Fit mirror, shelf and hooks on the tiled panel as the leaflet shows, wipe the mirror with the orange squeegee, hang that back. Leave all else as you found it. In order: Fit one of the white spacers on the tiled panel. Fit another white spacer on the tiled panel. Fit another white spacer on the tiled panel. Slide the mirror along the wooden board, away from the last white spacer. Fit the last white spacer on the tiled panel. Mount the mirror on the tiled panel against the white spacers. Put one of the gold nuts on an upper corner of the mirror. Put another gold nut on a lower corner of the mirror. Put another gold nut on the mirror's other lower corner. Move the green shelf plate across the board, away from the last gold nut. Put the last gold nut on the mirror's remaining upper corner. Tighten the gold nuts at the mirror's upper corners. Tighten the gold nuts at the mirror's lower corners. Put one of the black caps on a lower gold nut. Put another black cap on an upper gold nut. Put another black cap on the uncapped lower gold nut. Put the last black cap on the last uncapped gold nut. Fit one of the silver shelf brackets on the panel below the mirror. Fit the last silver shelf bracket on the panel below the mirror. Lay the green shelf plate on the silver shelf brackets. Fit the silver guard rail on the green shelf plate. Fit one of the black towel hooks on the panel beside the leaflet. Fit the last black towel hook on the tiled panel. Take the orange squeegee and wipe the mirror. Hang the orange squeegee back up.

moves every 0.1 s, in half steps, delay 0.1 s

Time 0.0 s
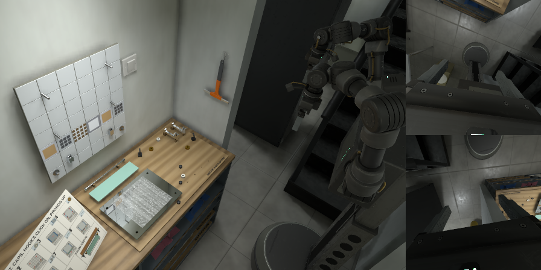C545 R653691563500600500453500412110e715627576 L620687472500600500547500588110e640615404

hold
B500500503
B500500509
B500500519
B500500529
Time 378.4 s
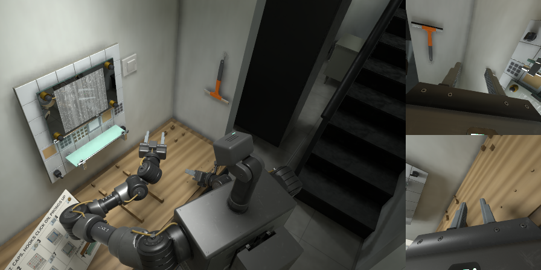C545 R521793482434542562571561535031e620796451 L479732485502500600400500502055e419752386

L500498500 B500500431
B500500439
R498498500 B500500447
L496500497 B500500455
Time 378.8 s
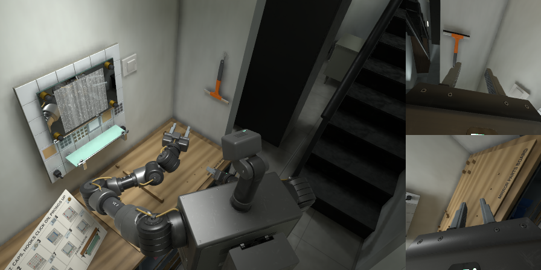C545 R547793487448542574577561520031e638796436 L507732498522500597403500522055e427752414

B500500466
R498500500 B500500478
B500500490
R496500499 L496500497
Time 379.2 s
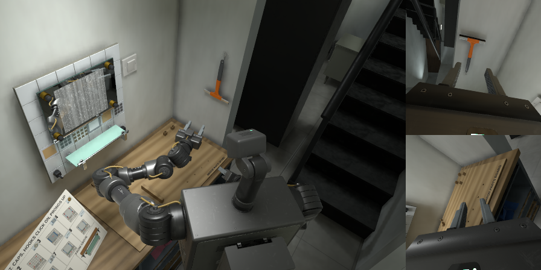C545 R560793487456542580579561511031e645796427 L522732503533500594406500533055e433752428

hold
hold
hold
L509496523500504500500
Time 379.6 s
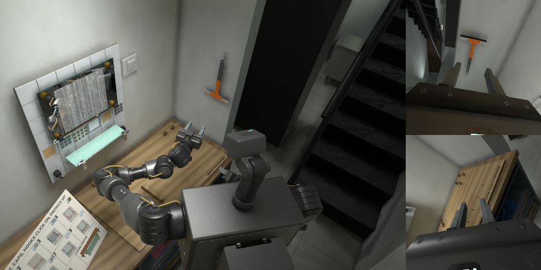C545 R560793487457542580579561511031e645797426 L522732503533500594406500533055e433752428

L515492551500508500500
L520488577500510500500
L526486592500512500500
L529484601500514500500
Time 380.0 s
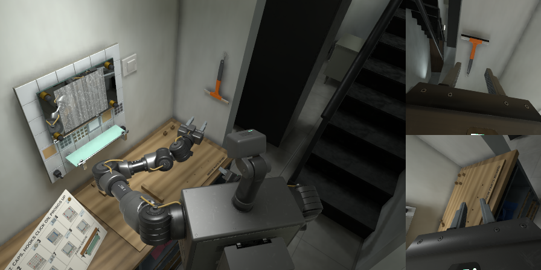C545 R560793487457542580579561511031e645797426 L524731512537500593407500537055e433745432

L529484601498516500500
L527482601498516500500
L527482601500514500500
L527484601500514502500
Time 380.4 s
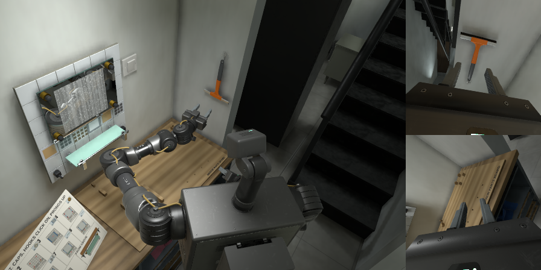C545 R560793487457542580579561511031e645797426 L530728532546500589411501546055e440737440

L527484597500514502500
L525484586500512500500
L521488569500510500500
L514492546500508500500
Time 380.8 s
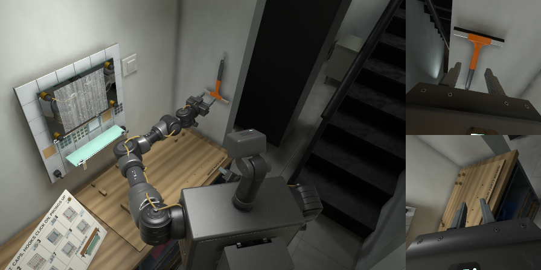C545 R560793487457542580579561511031e645797426 L535725552555500584416500555055e453731448

L506494527
L502496514
hold
hold
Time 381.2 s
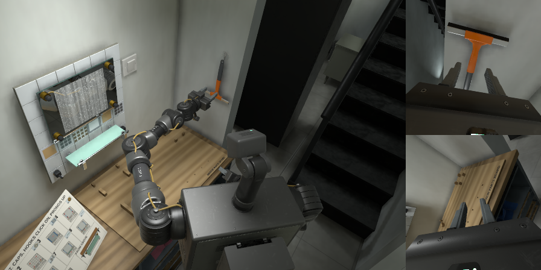C545 R560793487457542580579561511031e645797426 L537724559558500582418500558055e460728451

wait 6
L502500500
hold
hold
hold
L509506511500500500489
